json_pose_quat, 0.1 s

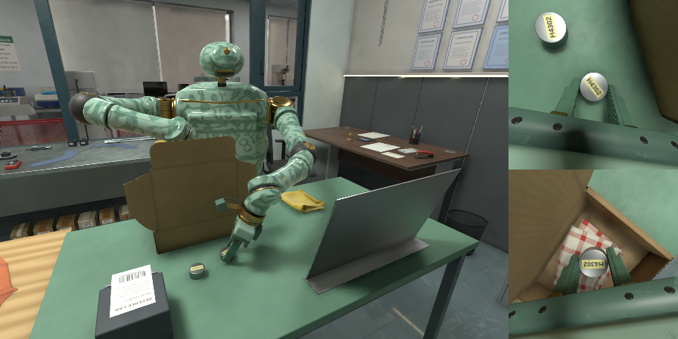R 457 -142 116, 22 -9 -97, -35 -94 0, 39. L 581 11 20, -8 -44 -89, -98 18 0, 39. Base. Camera 1171 13 475, -93 10 -34, 11 99 1
{"right": {"position": [0.457, -0.142, 0.116], "rotation": [0.024, 0.977, -0.177, 0.117], "gripper": 0.039}, "left": {"position": [0.581, 0.011, 0.020], "rotation": [0.178, 0.623, -0.747, 0.146], "gripper": 0.039}, "base": [0.000, 0.000, 0.000]}

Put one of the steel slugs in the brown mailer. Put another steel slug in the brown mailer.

{"right": {"position": [0.453, -0.130, 0.074], "rotation": [0.017, 0.979, -0.171, 0.115], "gripper": 0.026}, "left": {"rotation": [0.177, 0.624, -0.747, 0.146], "gripper": 0.026}}
